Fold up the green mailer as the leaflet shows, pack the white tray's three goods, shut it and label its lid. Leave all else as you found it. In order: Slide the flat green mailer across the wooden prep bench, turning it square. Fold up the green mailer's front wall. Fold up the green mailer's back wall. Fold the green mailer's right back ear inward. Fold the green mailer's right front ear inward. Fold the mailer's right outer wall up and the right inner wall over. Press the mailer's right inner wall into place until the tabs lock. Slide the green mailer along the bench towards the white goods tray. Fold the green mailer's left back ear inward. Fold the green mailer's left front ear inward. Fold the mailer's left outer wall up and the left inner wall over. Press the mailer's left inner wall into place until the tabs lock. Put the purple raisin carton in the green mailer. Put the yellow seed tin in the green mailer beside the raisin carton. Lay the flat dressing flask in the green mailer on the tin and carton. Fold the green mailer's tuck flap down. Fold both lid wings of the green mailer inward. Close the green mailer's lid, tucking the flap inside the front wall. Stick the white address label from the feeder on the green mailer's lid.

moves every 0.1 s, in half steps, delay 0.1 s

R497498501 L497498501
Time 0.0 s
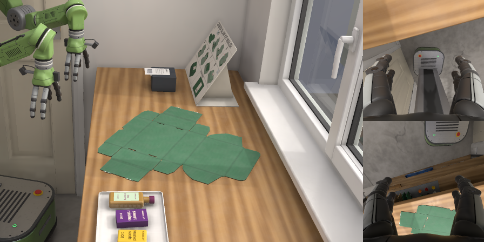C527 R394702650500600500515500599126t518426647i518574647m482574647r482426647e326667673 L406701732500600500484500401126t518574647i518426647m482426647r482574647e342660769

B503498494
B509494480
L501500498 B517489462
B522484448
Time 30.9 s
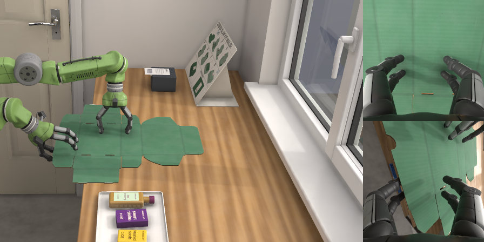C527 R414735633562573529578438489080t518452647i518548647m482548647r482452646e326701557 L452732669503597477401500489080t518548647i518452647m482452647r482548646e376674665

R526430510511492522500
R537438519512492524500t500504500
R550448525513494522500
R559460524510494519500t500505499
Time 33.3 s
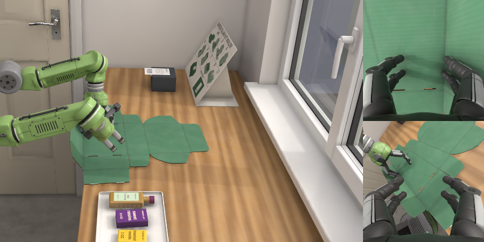C527 R454704610509565575571548449079t519452646i518548647m482548647r482453647e372674556 L435732668505598481401503490080t518548647i518452647m482451646r482549646e357682661

R556530494529542542500 L488504497503500471500
R561534505529542542500 L488504497503498471500
R559538509529542542500 L492506499501500481500r500499501
R556540510527540539500 L498508499499500493500m500501500
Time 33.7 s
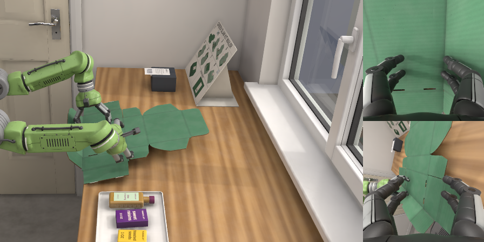C527 R467710608514552584534578447079t519452646i518548647m482548647r482453647e381673553 L433731668525596484403523490080t518548647i518452647m482451646r482548646e345688658

R542554515522532532500 L500508500
R525562523515524521500e511508504 Lm500501501e502516501
R510546519507514509500m500501500 L498512499r500499502
hold
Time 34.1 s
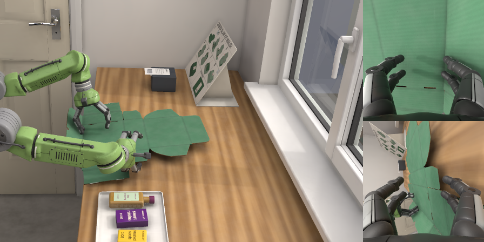C527 R477721611524541588500591458079t519452646i518548647m482547647r482453647e388673554 L433729668527595485404525490080t518548647i518452647m482452647r482548645e345690658

Rm500502500
R499504504
hold
Rm500503500 Lr500500502
Lt500500499
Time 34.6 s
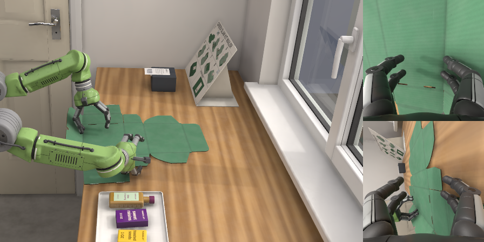C527 R477722612525541588499591458079t519452646i518548647m482547647r482453647e388673554 L433729668526595485404524490080t518548647i518452647m482452647r482548646e345690658

hold
Rm500503499 Lr500500503
R499504504
hold
Rm500504500 L500518500
L500508500r500501502
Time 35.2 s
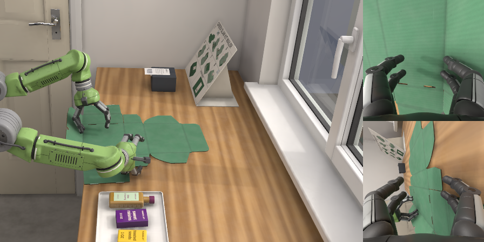C527 R477722612525541588499591458079t519452646i518548647m482547646r482453647e388674554 L433729668526595485404524490080t518548646i518452647m482452647r482548647e346689658

R499498502m500504500 L500498500496500499500
R500472500e494506498 L510502497496498511500r500501501
R500448496497496497500e493510497 L521508496495494524500r500501500
R501460496483482483500m500499500 L526510495494492532500
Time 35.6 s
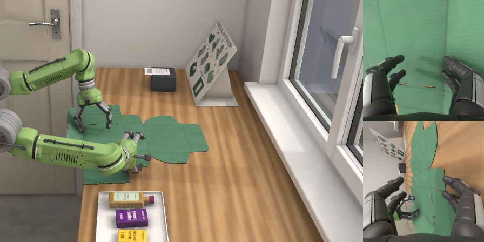C527 R477718612525541588500590457079t519452646i518548647m482550646r482453647e387674554 L435729668519597483402517488080t518548646i518452647m482452647r482549648e348687659

R506486500467468465500m500498500 L523508496494492532500r500499499
R509498504459460458500 L513504499499494519500
R507500505457460457500 Lr500499498
R504496506457460457500m500499500 Lr500500499
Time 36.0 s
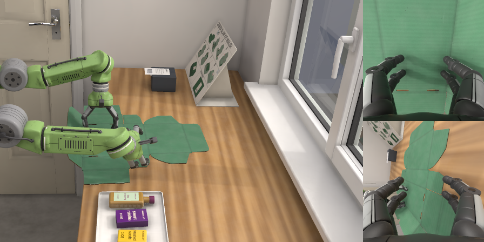C527 R479716612517557581533574441079t519452646i518548647m482549646r482452647e391671556 L439731667501598481401498483080t518548646i518452647m482452647r482548648e363679661

R503498503457460457500 Lm500500499
R505500504457460457500
R507504505457462457500e501510529 Le504498501
R508502507457462457500 Lm500499500
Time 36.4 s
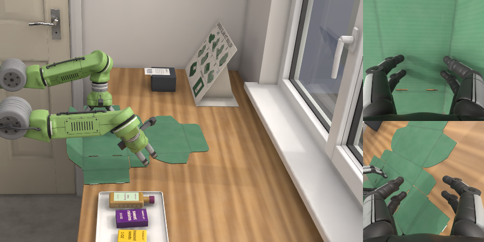C527 R481716612517575564571536439079t519452646i518548647m482548646r482452647e394667561 L438731667502598481401499483080t518548646i518452647m482453646r482548647e362679661

R504502506457462457500
R505498504458460455500
R503502503457460457500
R504502506459460458500
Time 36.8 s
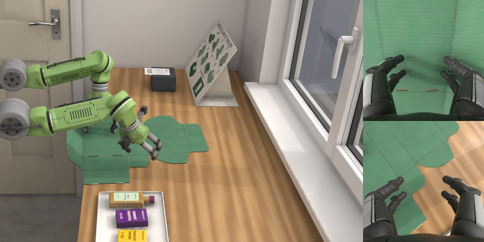C527 R483718613529586542592487464079t519452646i518548647m482548646r482452647e390673568 L438731667502598481401499483080t518548646i518452647m482452646r482548647e362679661

R504504506459462458500
R505504504458462455500
R503504503461464458500
R499502502476478475500
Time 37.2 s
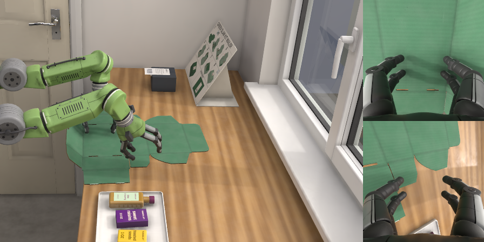C527 R485719614545585528589455496079t519452646i518548647m482548646r482452647e386679572 L438731667502598481401499483080t518548646i518452647m482452646r482548647e362679661

R498500499
hold
R498500499500500500500 L499498497
hold
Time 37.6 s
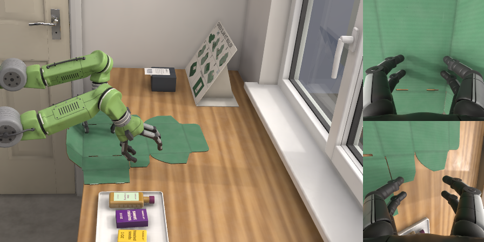C527 R485719614549584525585448505079t519452646i518548647m482548646r482452647e383682573 L438731667502598481401499483080t518548646i518452647m482452646r482548647e362678661

hold
hold
R497498497 L496498499
R495498496
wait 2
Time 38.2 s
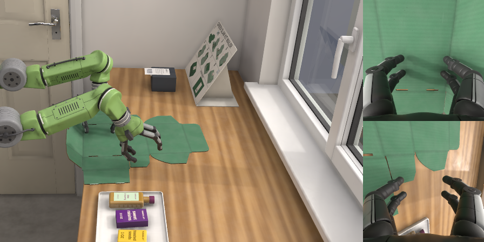C527 R485719614549584525585448505079t519452646i518548647m482548646r482452647e383682573 L438731667502598481401499483080t518548646i518452647m482452646r482548647e362679661

hold
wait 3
R503520499
R507540499501498503500 L496498499
R505540498500498504500 L493498497
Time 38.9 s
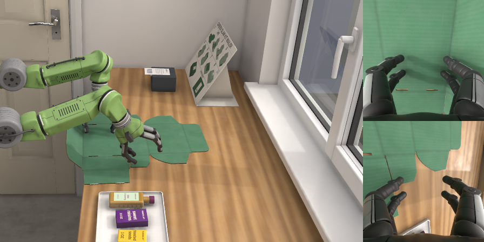C527 R486722614548584525586449505079t519452646i518548647m482548646r482452647e383682573 L438731667502598481401499483080t518548646i518452647m482452646r482548647e362678661

R501526498500500504500 L488498497499500497500
R492514503 L484498496500500496500
R484502507 L484498496500498496500
R481500510r500499500 L484500496500498496500
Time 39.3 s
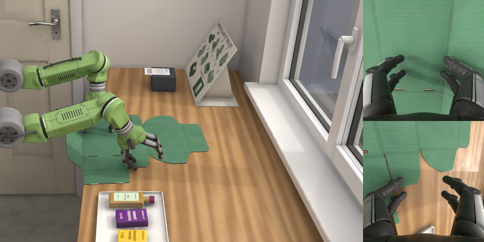C527 R486727615546585525587451505079t519452646i518548647m482548646r482453647e384682573 L436731667504598481402501483080t518548646i518452647m482452646r482548647e359680661

R481500510 L486500499500500496500
R483500504r500498500 L487500499
R486498497500502500500 L490500498500502500500
R481498493500504500500 L487500499500504500500
